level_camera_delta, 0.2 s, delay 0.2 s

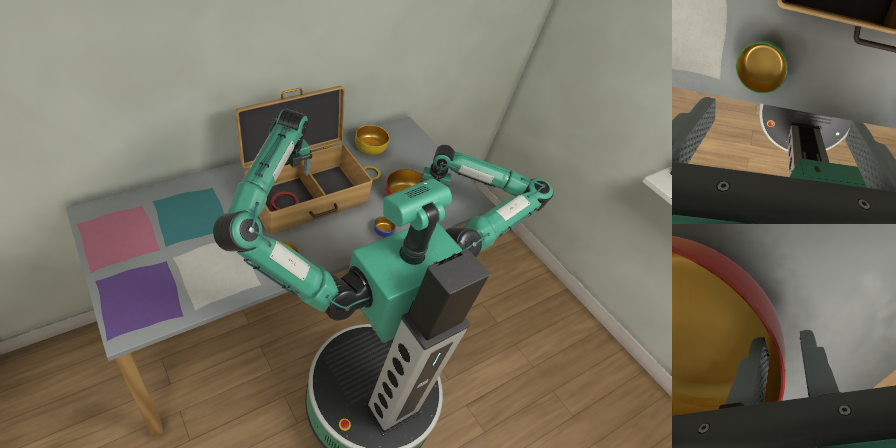R 544 1434 1468, -1 100 1, 97 1 -25, 27. L -30 1118 1180, 0 100 0, 86 0 50, 110. Base. Camera 2293, 8 75 66, 99 -11 0

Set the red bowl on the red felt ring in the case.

R499500500500501500473 L500500500500500500500
